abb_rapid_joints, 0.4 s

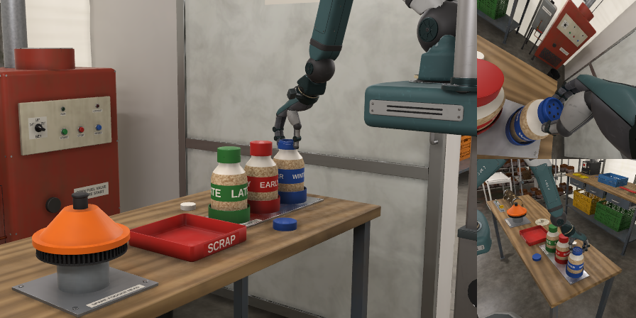R joints 17 40 121 -18 0, 554 -133 168, 0 0 -100, 96 -29 0, 49, tips 13 13 124, 23 77 125, 5 77 125. Torso joints 801. Camera -489 1267 430, 65 -74 -17, -75 -66 0
MoveAbsJ [16.7,40.3,120.8,-18.3,0.0], vmax, fine, tool0;
g_MoveTo 48.9;
Set_thumb [13.1,13.2,124.3];
Set_index [22.9,77.0,125.0];
Set_middle [5.0,77.2,124.8];
Set_torso [800.9];

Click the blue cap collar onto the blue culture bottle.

MoveAbsJ [16.7,42.9,119.7,-19.5,0.0], vmax, fine, tool0;
g_MoveTo 33.9;
Set_thumb [19.5,64.0,104.8];
Set_index [20.3,44.0,114.2];
Set_middle [5.0,59.4,119.2];
Set_torso [800.0];
